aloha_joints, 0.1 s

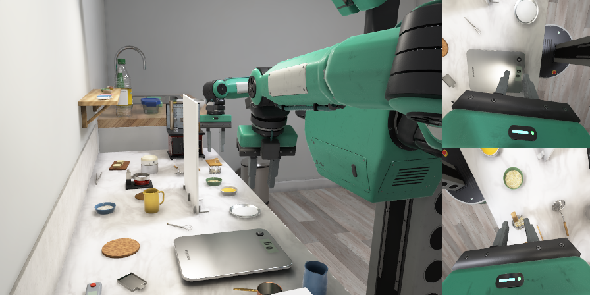R joints 84 110 -85 131 102 -82 -55, 316 -478 95, 5 21 -98, 97 -26 -1, 34. L joints 111 41 -99 135 -74 68 -9, 371 76 157, -3 -25 -97, -98 17 -1, 30. Torso joints 514. Base. Camera 663 759 405, -28 -93 -23, -96 28 1
[1.930, 0.713, -1.728, 2.349, -1.293, 1.187, -0.154, 0.27, 1.469, 1.926, -1.476, 2.284, 1.782, -1.427, -0.968, 0.31, 0.514, 0.000, 0.000, 0.000]

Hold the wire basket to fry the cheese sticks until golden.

[1.930, 0.714, -1.728, 2.350, -1.294, 1.187, -0.154, 0.27, 1.464, 1.912, -1.479, 2.254, 1.830, -1.446, -1.170, 0.31, 0.514, 0.000, 0.000, 0.000]
